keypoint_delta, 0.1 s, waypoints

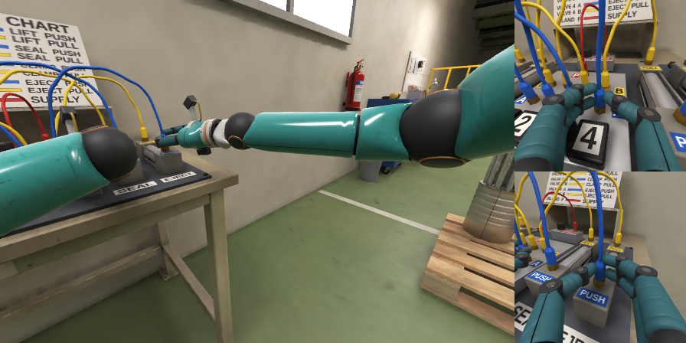R -232 96 516, -87 14 47, 46 -13 88, 7, tips 0 -13 144, 12 11 146, -12 12 147. L -387 120 395, -80 21 56, 59 11 80, 7, tips 0 12 144, 12 -12 146, -12 -13 147. Base. Head -25 20. Camera 192, 0 34 94, 100 0 0

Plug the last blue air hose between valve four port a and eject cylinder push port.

R500498500503499506497500494t500526485i500478489m500476488 L499497500496502494504503506t500474485i500522489m500523488 B500500500 E500496
